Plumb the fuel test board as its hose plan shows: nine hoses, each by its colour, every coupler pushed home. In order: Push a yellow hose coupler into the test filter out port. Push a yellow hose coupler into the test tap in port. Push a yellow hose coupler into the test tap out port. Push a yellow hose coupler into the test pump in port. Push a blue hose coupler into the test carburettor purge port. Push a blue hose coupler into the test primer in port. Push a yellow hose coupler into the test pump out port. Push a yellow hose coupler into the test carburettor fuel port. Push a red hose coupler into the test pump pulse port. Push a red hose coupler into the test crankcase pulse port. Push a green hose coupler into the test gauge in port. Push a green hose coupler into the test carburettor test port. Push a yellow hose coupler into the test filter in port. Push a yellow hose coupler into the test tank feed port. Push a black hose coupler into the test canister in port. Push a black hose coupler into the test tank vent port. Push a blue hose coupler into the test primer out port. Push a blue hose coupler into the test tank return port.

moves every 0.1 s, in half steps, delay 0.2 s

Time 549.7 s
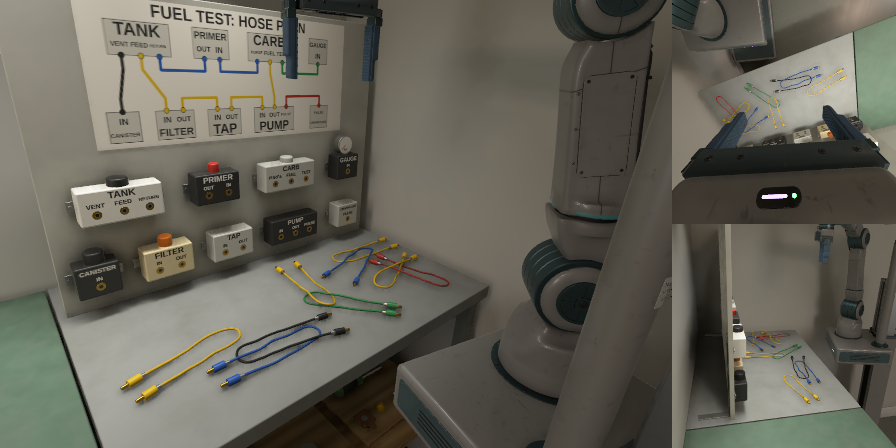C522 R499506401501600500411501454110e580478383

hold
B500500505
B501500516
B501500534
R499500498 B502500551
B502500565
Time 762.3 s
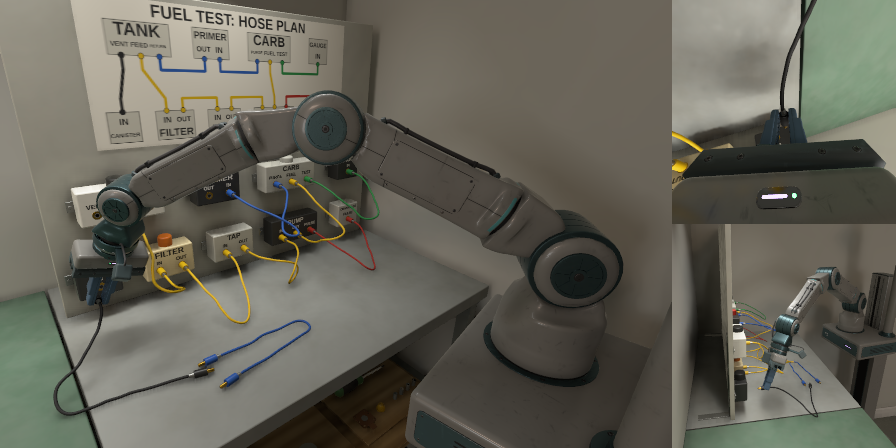C522 R394609409458590510428473437012e501522395

hold
hold
hold
hold
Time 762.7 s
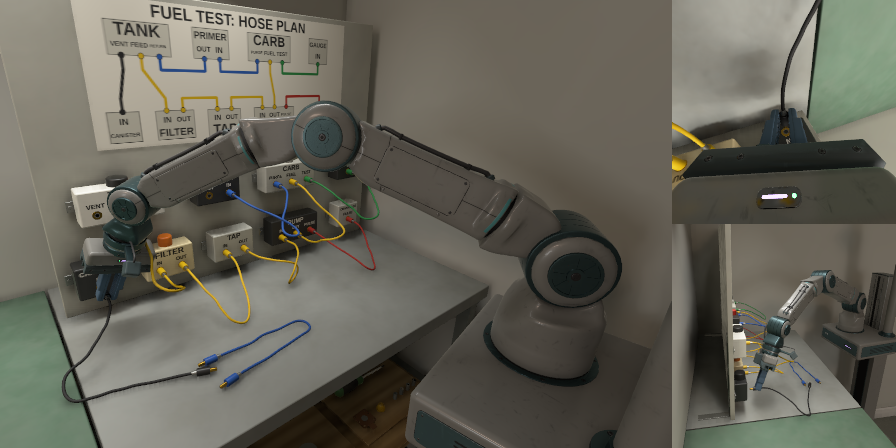C522 R394611415458590510428473437012e500525399

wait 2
R499500503
R496498506
R495498507
R493498508
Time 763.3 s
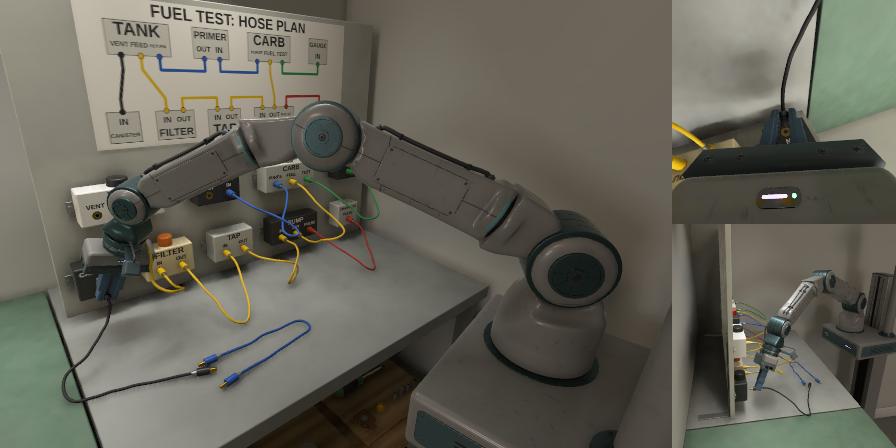C522 R394611415458590510428473437012e500525399

R493500508
R492500511
R494500510
R493500508
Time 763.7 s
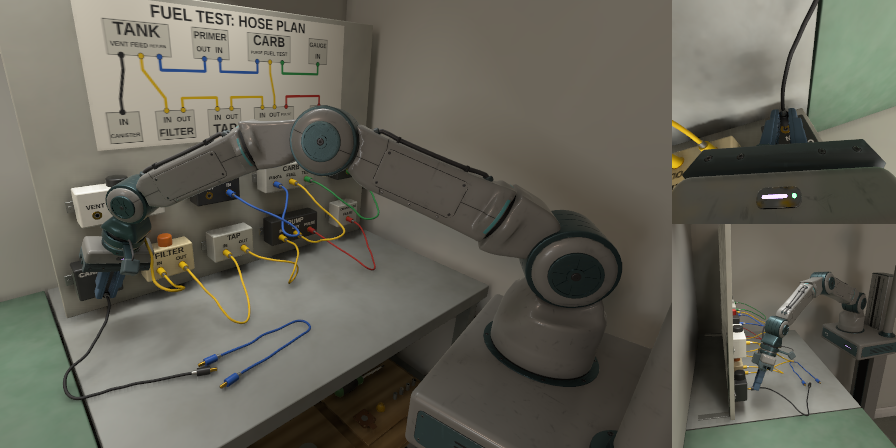C522 R392611417458590510428473437012e499527400

R494500510
R492500511
R488500513
R487500513
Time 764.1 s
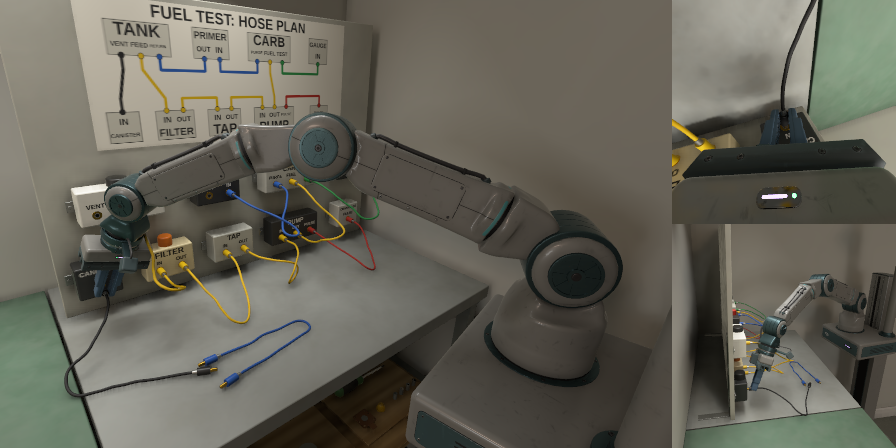C522 R391611418458590510428473437012e499529401

R487500513
R486500516
R483500520
R480500523
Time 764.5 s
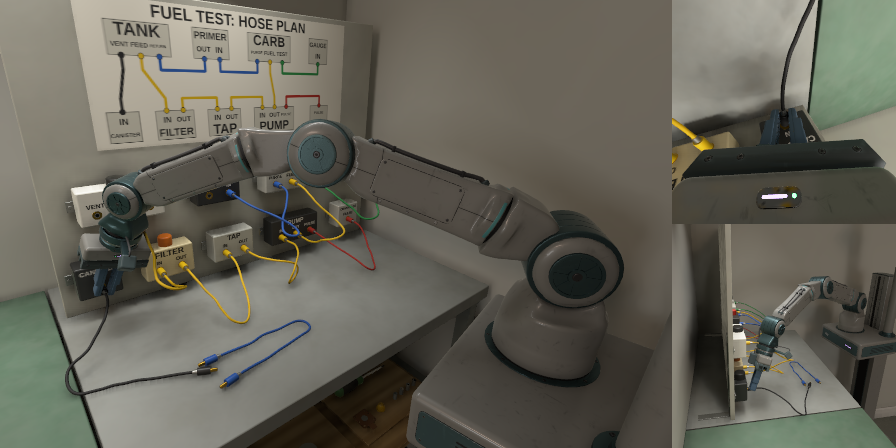C522 R391611419459591509427473437012e498532401

R482500522
R499502503501500502500 B500500500
hold
R498500501
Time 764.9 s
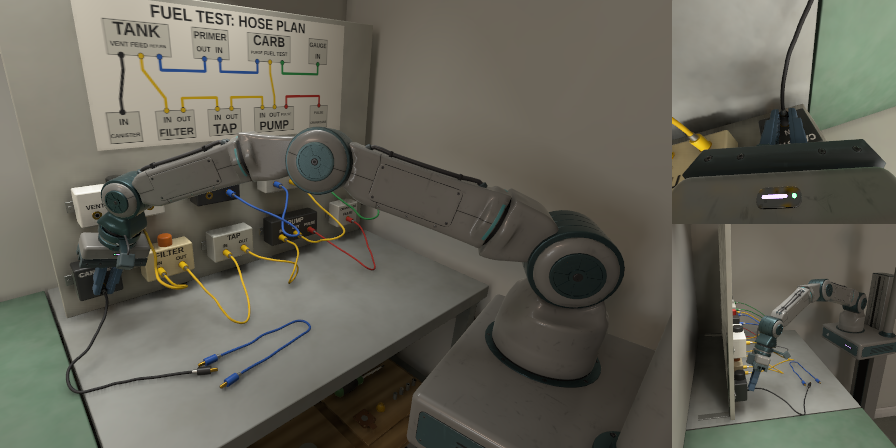C522 R390611420459591509427474437012e497535401

hold
hold
hold
R501500502500500504500
R503500501
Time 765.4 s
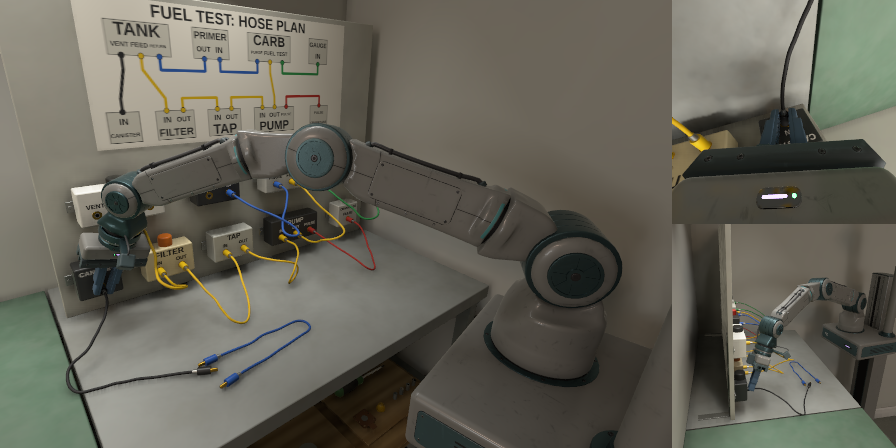C522 R390611420459591509427474437012e498533401

hold
hold
hold
hold
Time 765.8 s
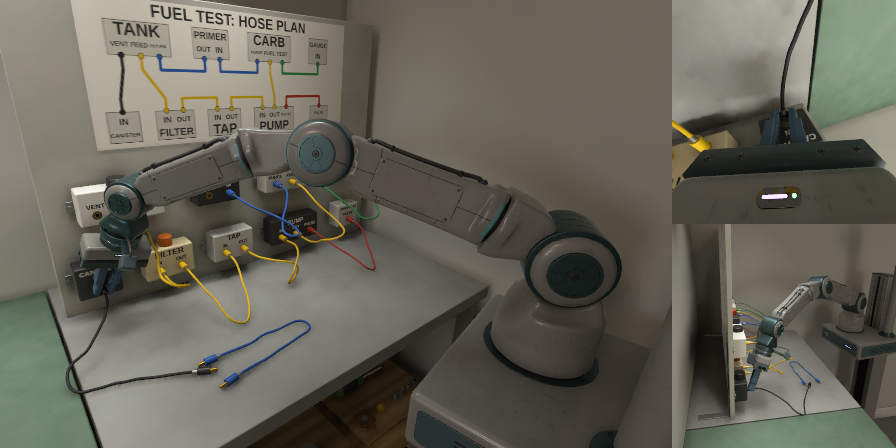C522 R390611420457590509428472437012e498531401

hold
R504500498500500500516
hold
R502498499
hold
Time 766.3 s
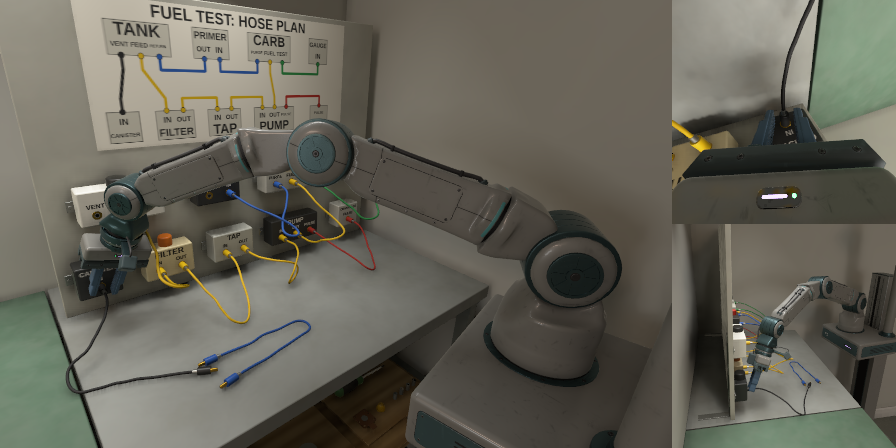C522 R390611420458590509428473437028e498531401

R503494496
R512474485
R524454472500500500500
R535440458
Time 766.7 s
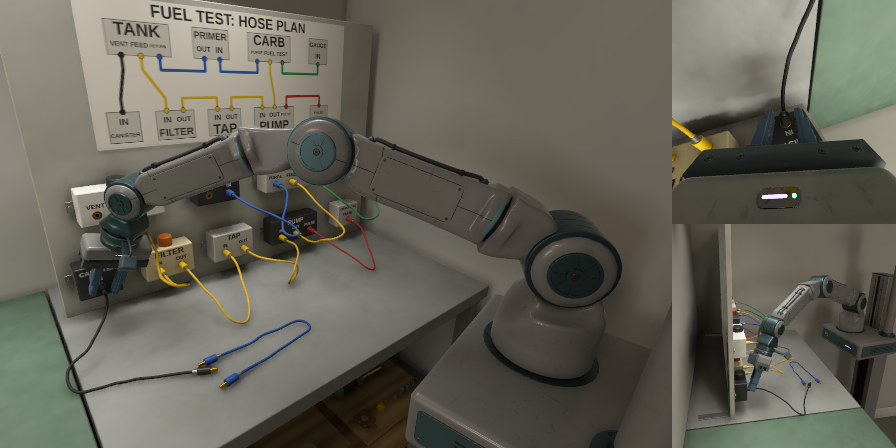C522 R391610419458590509428473436028e498531401

R545436448499502498500
R554426437494510492500
R557410435487520487500
R550394444476532479500
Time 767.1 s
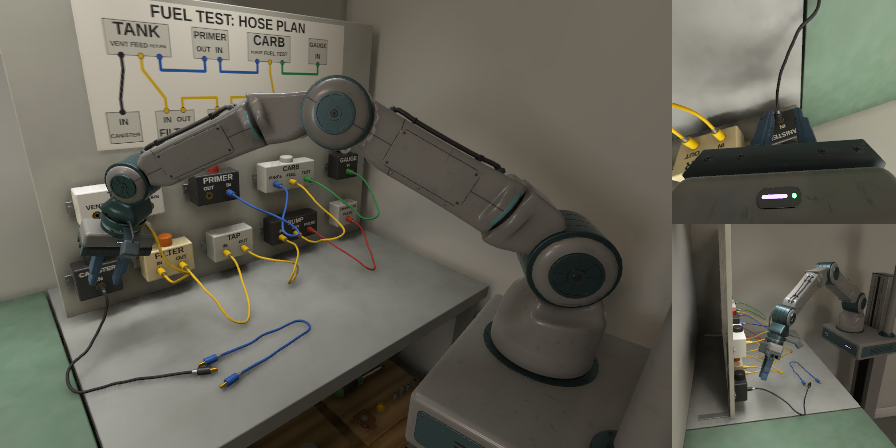C522 R398599411458590509427473437028e504516397

R542386459470540475500
R537384466464542473500
R539392467461542475503
R551406468455542478500
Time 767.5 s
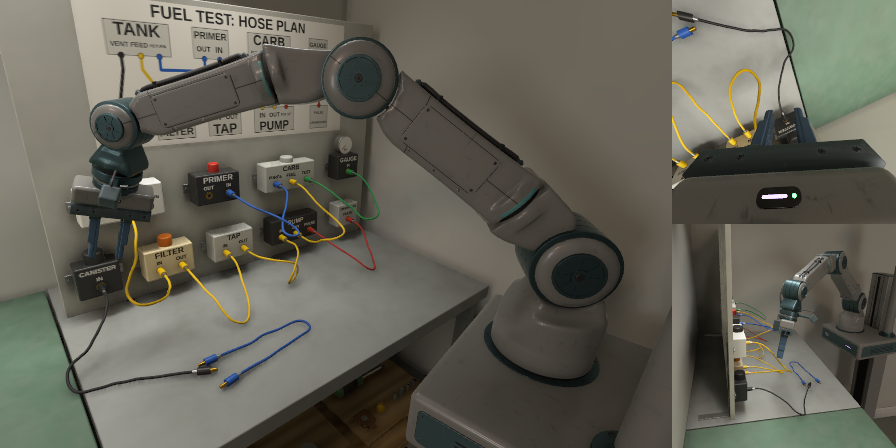C522 R407578400472596502412475460028e510505392

R563426470451540482500
R581448475448536486500
R596468477445534489500
R608492479443534493500
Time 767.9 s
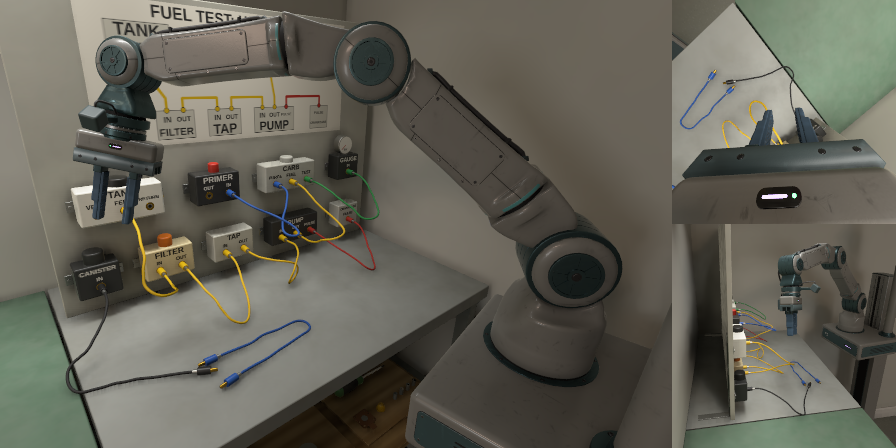C522 R418560394483596479402481493031e514500395

R614514481444538495503
R610546487450544498500
R597576492462548499500
R577604497475552499500
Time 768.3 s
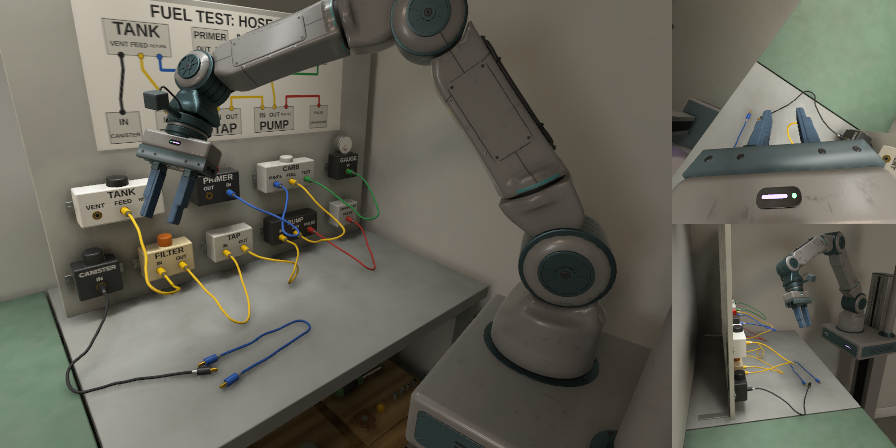C522 R439560390478583450404489524034e532485402

R559618502485552496500
R546626506493552495500
R538626508495548494500e491522545
R525620505497542495500e480536562
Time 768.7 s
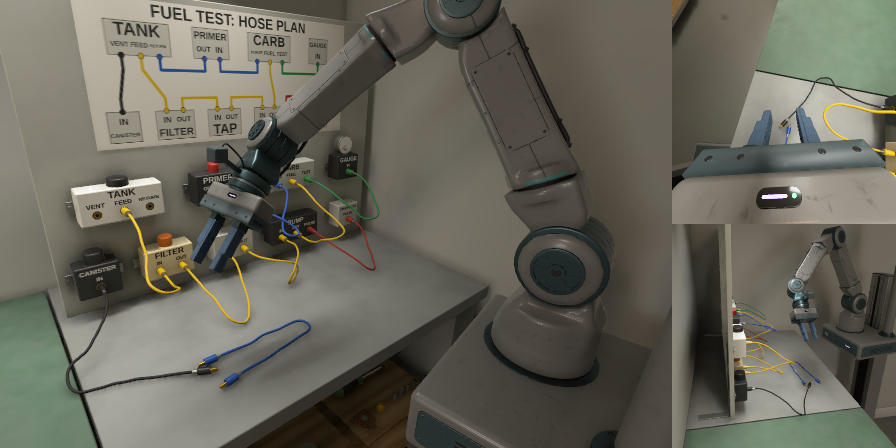C522 R454580389459575448418496558034e544479406

R513610498497534495500e473552576
R495596489500520496500
R480580483499510498500
R470564481500504500500
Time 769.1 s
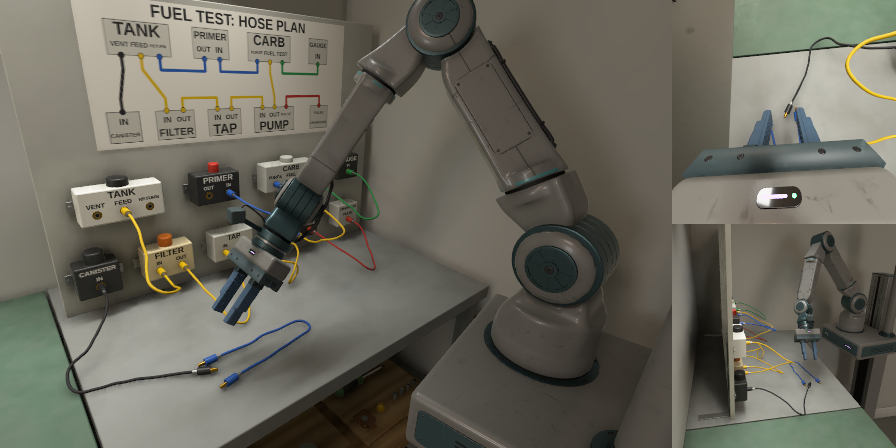C522 R458604389450576459437500577034e541486417

R474548484e466554535
R485526492
hold
hold
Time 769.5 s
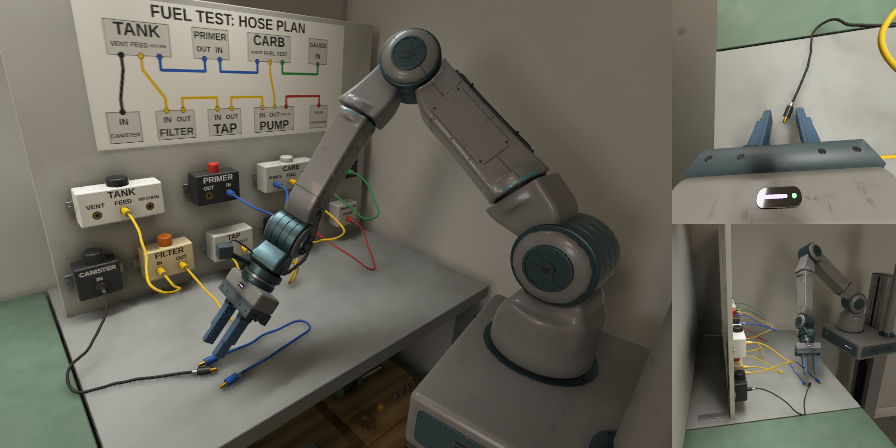C522 R454616386449576460439500579034e533500429

hold
hold
R509476504504502496500e508464462
R520456508510504488496
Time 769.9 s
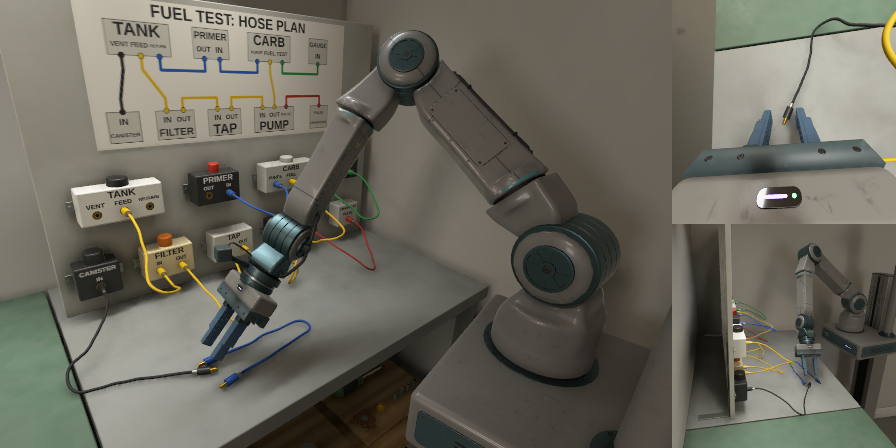C522 R453616386449576460439500579034e532500429

R518448500515506481500
R511456490517506476500e492430343
R502460486518508473500e495450348
R501458488520510470495e498466362
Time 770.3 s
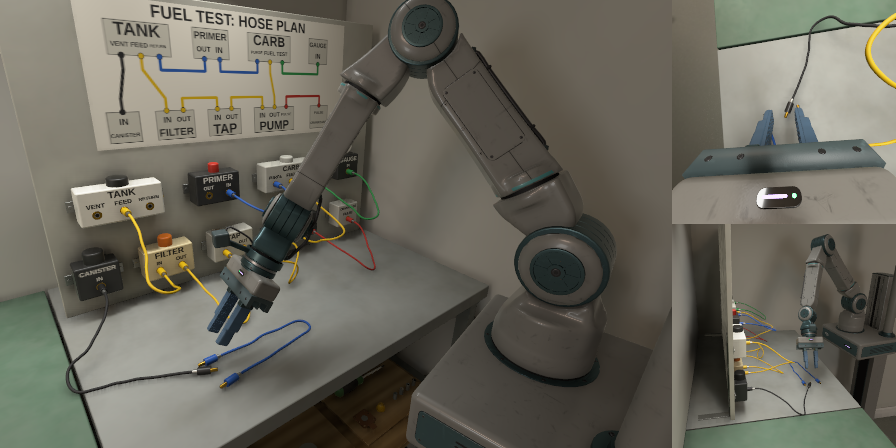C522 R456609387455583467441500581030e533489414

R503456487522512464500e500480375
R502458490525514461489e494492391
R501480502525522456500e475514405
R496508515526532453495e449540421
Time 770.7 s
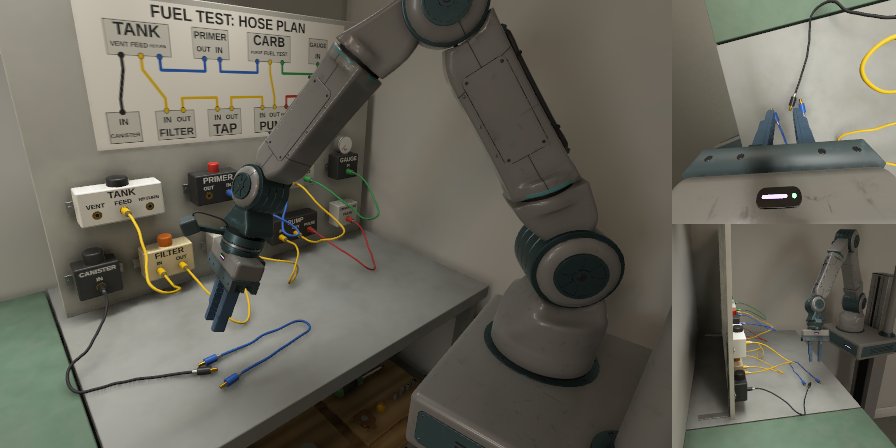C522 R456600384472594482446501584015e533482387

R477544525524536450500e411576435
R455568527521532449500
R440578523517528449500
R437578521515524450491
